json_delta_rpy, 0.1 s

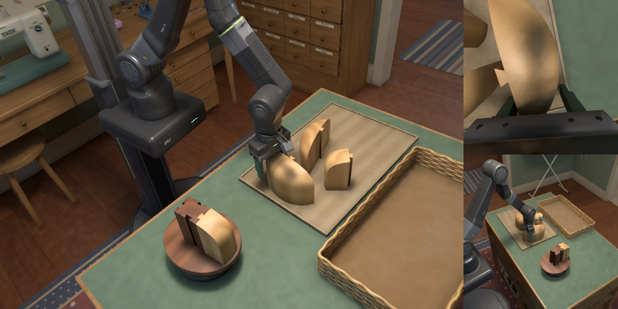R 533 6 61, 0 0 -100, -30 -95 0, 70. Base. Camera 1012 -601 840, -53 51 -67, 77 62 -14

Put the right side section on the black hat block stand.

{"arm": {"position": {"x": 0.0, "y": -0.1, "z": -0.8}}}
